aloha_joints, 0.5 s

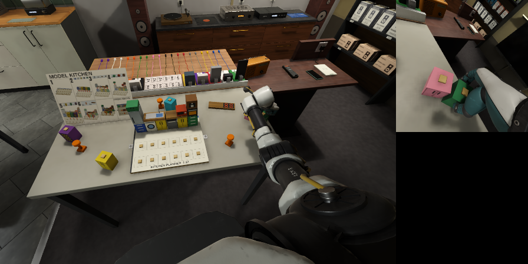R joints 33 31 50 -7 -68 62, 497 -612 62, 0 0 -100, 27 -96 0, 47, tips 15 17 124, 23 78 125, 6 79 125, -10 40 61, -21 39 55. Torso joints 443. Base. Head -24 50. Camera 61 -36 695, 58 -26 -77, -41 -91 0
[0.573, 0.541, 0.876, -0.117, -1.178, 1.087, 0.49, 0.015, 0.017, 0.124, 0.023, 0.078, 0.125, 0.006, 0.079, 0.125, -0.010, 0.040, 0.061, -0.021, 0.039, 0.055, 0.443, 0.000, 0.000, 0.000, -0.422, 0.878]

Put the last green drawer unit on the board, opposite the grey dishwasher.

[0.573, 0.549, 0.903, -0.107, -1.205, 1.078, 0.33, 0.017, 0.049, 0.115, 0.022, 0.059, 0.121, 0.006, 0.062, 0.121, -0.010, 0.040, 0.058, -0.021, 0.040, 0.052, 0.443, 0.000, 0.000, 0.000, -0.422, 0.878]
